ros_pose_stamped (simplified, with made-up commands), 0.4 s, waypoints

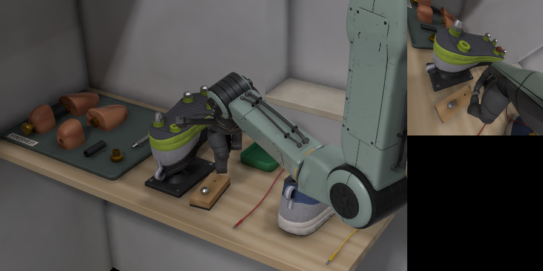R 486 -224 865, 0 0 -100, 55 -84 0, 5, tips 22 38 128, 25 71 131, 8 54 75, -14 51 67. Camera -183 850 1647, 48 -73 -49, -85 -53 -4
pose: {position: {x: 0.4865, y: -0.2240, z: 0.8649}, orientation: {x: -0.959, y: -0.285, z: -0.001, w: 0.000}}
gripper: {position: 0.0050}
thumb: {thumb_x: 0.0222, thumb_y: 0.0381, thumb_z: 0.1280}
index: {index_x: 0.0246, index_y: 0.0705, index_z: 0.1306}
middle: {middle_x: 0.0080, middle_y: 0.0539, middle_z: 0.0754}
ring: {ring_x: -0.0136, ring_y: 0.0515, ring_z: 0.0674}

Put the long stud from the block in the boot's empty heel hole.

pose: {position: {x: 0.4976, y: -0.2149, z: 0.9431}, orientation: {x: -0.936, y: -0.352, z: 0.003, w: 0.001}}
gripper: {position: 0.0000}
thumb: {thumb_x: 0.0226, thumb_y: 0.0427, thumb_z: 0.1266}
index: {index_x: 0.0255, index_y: 0.0648, index_z: 0.1280}
middle: {middle_x: 0.0080, middle_y: 0.0534, middle_z: 0.0762}
ring: {ring_x: -0.0136, ring_y: 0.0515, ring_z: 0.0673}
